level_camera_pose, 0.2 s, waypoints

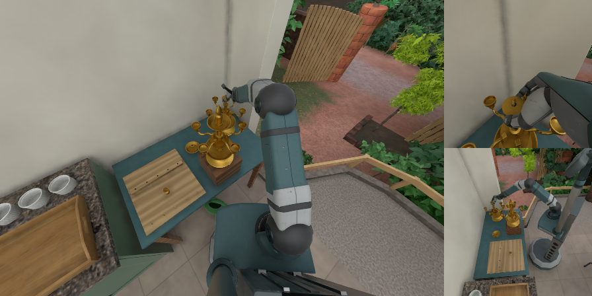R 28 596 781, -55 76 34, 53 0 85, 28, tips 15 17 124, 15 76 126, 6 45 63. Base. Head 3 56. Camera 895, 0 83 56, 100 0 0
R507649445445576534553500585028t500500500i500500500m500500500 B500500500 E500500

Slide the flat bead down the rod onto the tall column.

R507655445445576535553500585013t501516497i502483497
